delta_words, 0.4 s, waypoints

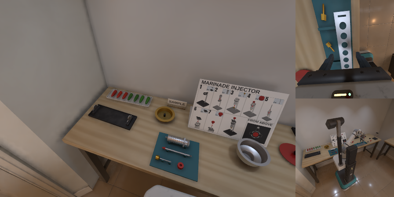R 843 608 24, 0 100 0, -33 0 -94, 72. Base. Head 16 43. Camera 693, 0 68 73, 100 0 0

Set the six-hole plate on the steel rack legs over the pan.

R left 1 down 16 tipaway 0 close 9 B500500500
